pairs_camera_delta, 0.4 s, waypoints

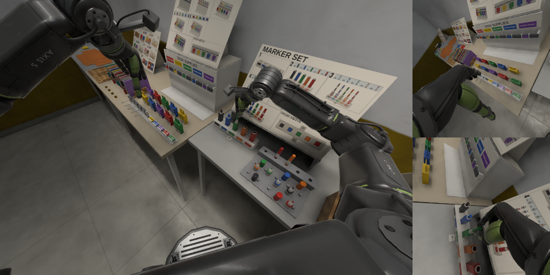R 141 -107 601, 0 64 77, -13 -76 63, 1, tips 16 34 124, 16 55 126, 7 46 63, -10 43 56, -22 42 51. L -211 -171 444, 0 66 75, 21 74 -64, 96, tips 15 12 123, 21 -106 124, 4 -106 125, -13 -107 122, -28 -104 102. Base. Camera 523, 0 -66 -75

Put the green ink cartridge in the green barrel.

R: position x=+0 y=+21 z=+26 rotation rx=+0.1 ry=+0.0 rz=+0.0 grip=-1 thumb thumb_x=+2 thumb_y=+13 thumb_z=-4 index index_x=+2 index_y=-13 index_z=-5 middle middle_x=+0 middle_y=-1 middle_z=+1 ring ring_x=+0 ring_y=+0 ring_z=+0 little little_x=+1 little_y=-1 little_z=+0 | L: position x=+0 y=+0 z=+0 | base forward=+0 left=+0 turn_left=+0.0
